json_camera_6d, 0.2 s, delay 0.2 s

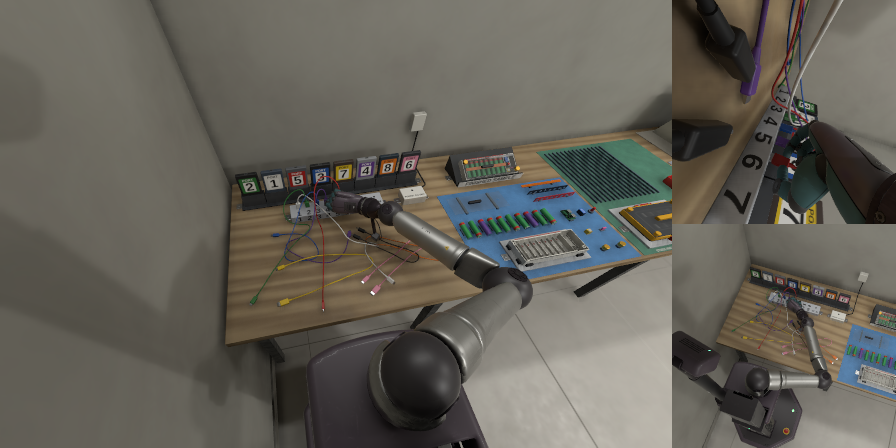R 0 -96 971, -28 -47 84, -96 16 -23, 4, tips 17 34 107, 18 60 108, 6 45 63, -10 43 56, -22 42 51. Base. Camera 763, 0 -61 -79
{"arm": {"position": [0.000, -0.096, 0.971], "rotation": [0.030, 0.870, 0.492, -0.960, 0.162, -0.227], "gripper": 0.004, "thumb": [0.017, 0.034, 0.107], "index": [0.018, 0.060, 0.108], "middle": [0.006, 0.045, 0.063], "ring": [-0.010, 0.043, 0.056], "little": [-0.022, 0.042, 0.051]}, "base": [0.000, 0.000, 0.000]}

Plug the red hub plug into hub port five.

{"arm": {"position": [-0.002, -0.092, 0.978], "rotation": [0.076, 0.874, 0.481, -0.966, 0.184, -0.182], "gripper": 0.000, "thumb": [0.022, 0.057, 0.091], "index": [0.023, 0.038, 0.094], "middle": [0.006, 0.045, 0.063], "ring": [-0.010, 0.043, 0.056], "little": [-0.021, 0.042, 0.051]}, "base": [0.000, 0.000, 0.000]}
